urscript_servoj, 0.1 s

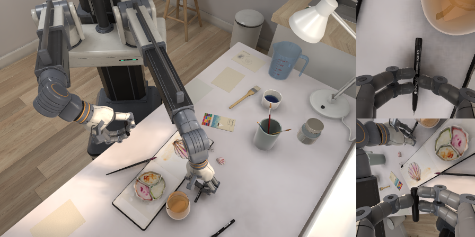R joints -17 103 256 39 -95 98, 653 178 970, -11 62 -78, 23 -75 -63, 4, tips 0 -11 128, 12 10 131, -12 10 131. L joints 17 89 274 -4 -76 42, 761 409 758, 19 13 -97, -50 -84 -21, 3, tips 0 11 130, 12 -9 131, -12 -9 130. Torso joints 498. Camera 1098 310 1623, -60 3 -80, 5 100 -1
servoj([-0.3031, 1.8000, 0.256, 0.6764, -1.6662, 1.7172]) # right
rq_move(247) # right
set_thumb([0.000, -0.011, 0.128]) # right
set_index([0.012, 0.010, 0.131]) # right
set_middle([-0.012, 0.010, 0.131]) # right
servoj([0.2998, 1.5547, 0.274, -0.0753, -1.3310, 0.7283]) # left
rq_move(249) # left
set_thumb([0.000, 0.011, 0.130]) # left
set_index([0.012, -0.009, 0.131]) # left
set_middle([-0.012, -0.009, 0.130]) # left
set_torso([0.498])

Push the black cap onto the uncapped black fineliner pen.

servoj([-0.3047, 1.7936, 0.257, 0.6790, -1.6671, 1.7208]) # right
rq_move(255) # right
set_thumb([0.000, 0.003, 0.122]) # right
set_index([0.012, -0.008, 0.117]) # right
set_middle([-0.012, -0.008, 0.117]) # right
servoj([0.3045, 1.6091, 0.274, -0.0620, -1.3954, 0.6923]) # left
rq_move(255) # left
set_thumb([0.000, -0.007, 0.116]) # left
set_index([0.012, 0.008, 0.120]) # left
set_middle([-0.012, 0.004, 0.122]) # left
